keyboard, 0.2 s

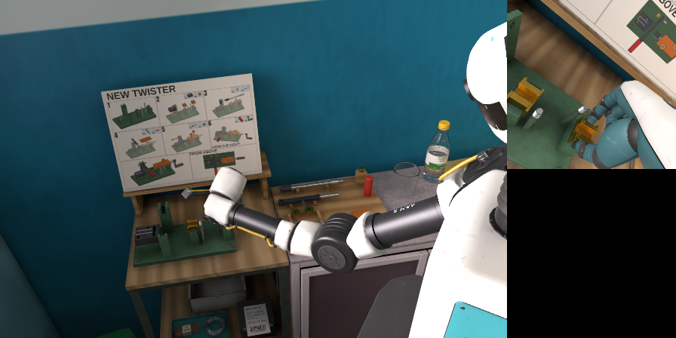R -138 827 905, -2 100 -2, -15 1 99, 13, tips 16 26 125, 16 64 125, 6 45 63, -11 43 56, -22 42 51. Base. Camera 911, -4 59 81, 100 7 0

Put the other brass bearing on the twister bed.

> thumb -1 -12 2 index -1 10 2
